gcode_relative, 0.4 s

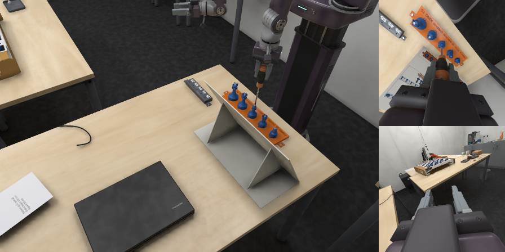R 417 -456 254, 79 -60 -9, -61 -80 0, 50. L 385 151 242, -1 1 -100, -56 83 1, 30. Base. Camera 1100 761 942, -36 -56 -75, -85 53 0

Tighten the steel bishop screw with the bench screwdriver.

T2 G91 G1 X0.3 Y0.9 Z5.9 A0.0 B-0.1 C39.6 S28.0
